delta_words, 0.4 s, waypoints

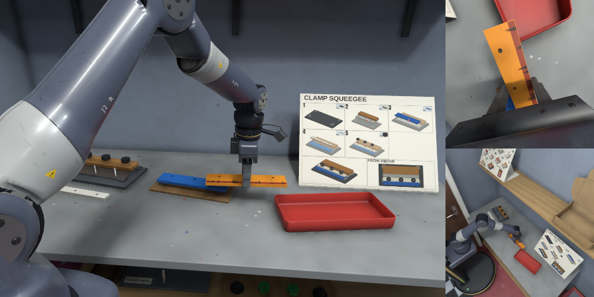R 68 377 704, 0 100 3, -4 3 -100, 50. Base. Camera 458, 0 38 92, 100 -1 0

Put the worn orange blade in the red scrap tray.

R right 142 down 1 near 37 ccw 4 close 5 B500500500
